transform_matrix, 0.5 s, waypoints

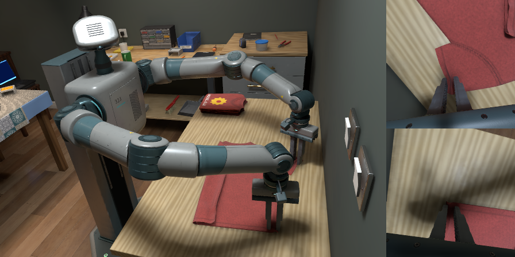R 760 -221 814, 0 0 -100, -98 -18 0, 16. L 786 132 815, 1 0 -100, -93 37 -1, 17. Base. Camera 853 -884 1572, -39 77 -51, 91 39 -10
right matrix: 0.181 -0.984 0.002 0.760 -0.984 -0.181 -0.002 -0.221 0.002 -0.001 -1.000 0.814; gripper: 0.016
left matrix: -0.370 -0.929 0.006 0.786 -0.929 0.370 -0.002 0.132 0.000 -0.006 -1.000 0.815; gripper: 0.017
base: 0.000 0.000 0.000

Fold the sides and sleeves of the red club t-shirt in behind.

right matrix: 0.182 -0.983 -0.003 0.753 -0.983 -0.182 0.007 -0.222 -0.007 0.001 -1.000 0.812; gripper: 0.007
left matrix: -0.361 -0.932 -0.002 0.778 -0.932 0.361 0.005 0.136 -0.004 0.004 -1.000 0.811; gripper: 0.009
